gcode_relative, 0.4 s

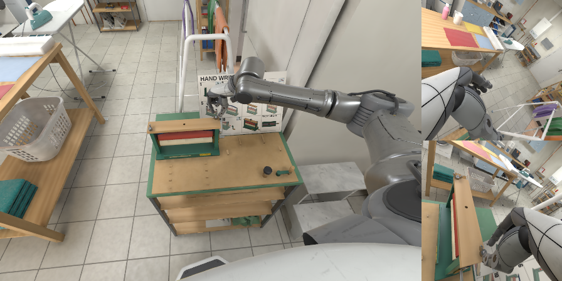R 660 -211 223, -1 1 -100, 77 63 0, 8, tips 16 34 134, 17 68 135, 6 48 80, -11 43 72. L 591 238 643, 61 -69 -39, -58 -72 37, 104, tips 9 10 133, 25 -112 135, 6 -113 135, -11 -113 131. Base. Head -17 52. Camera 128 -22 755, 59 -18 -79, -29 -96 0

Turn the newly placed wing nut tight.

T1 G91 G1 X-0.8 Y-0.8 Z0.8 A-8.5 B-8.1 C48.8 S7.7
T2 G91 G1 X-0.3 Y0.2 Z0.1
